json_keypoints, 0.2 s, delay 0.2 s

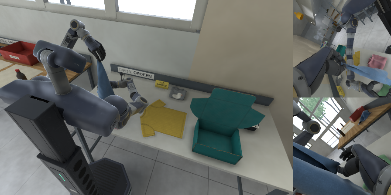R 433 132 180, -92 38 -14, 38 93 0, 28, tips 15 25 124, 21 69 125, 4 69 125, -13 69 122, -27 71 109. L 415 75 451, 11 -31 -94, 52 83 -21, 0, tips 15 -41 122, 21 -55 124, 4 -55 125, -12 -51 122, -27 -54 110. Base. Camera -334 -491 923, 72 22 -66, 33 -94 4
{"right": {"points": [543.0, 87.1, 196.0, 423.8, 109.8, 179.6, 442.2, 154.6, 179.4], "thumb": [14.9, 25.2, 124.2], "index": [21.1, 68.6, 125.3], "middle": [4.3, 68.6, 125.3], "ring": [-12.8, 68.9, 121.6], "little": [-27.3, 71.2, 109.0]}, "left": {"points": [401.4, 112.7, 564.1, 419.8, 83.7, 448.7, 409.5, 67.1, 453.0], "thumb": [15.4, -41.0, 122.5], "index": [20.9, -55.0, 124.5], "middle": [4.0, -54.6, 124.5], "ring": [-12.3, -51.4, 121.8], "little": [-27.1, -53.8, 109.6]}, "base": [0.0, 0.0, 0.000]}

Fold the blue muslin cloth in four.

{"right": {"points": [543.5, 84.8, 198.7, 424.7, 106.3, 178.5, 442.3, 151.6, 181.5], "thumb": [15.0, 25.1, 124.2], "index": [20.3, 68.8, 125.2], "middle": [4.4, 68.5, 125.3], "little": [-27.3, 71.5, 109.0]}, "left": {"points": [394.9, 111.1, 566.0, 413.3, 82.1, 450.6, 403.0, 65.5, 454.8], "thumb": [15.5, -43.7, 121.6], "index": [20.7, -52.5, 123.6], "middle": [4.0, -54.5, 124.4], "little": [-27.0, -53.8, 109.6]}, "base": [-0.1, -0.1, 0.000]}
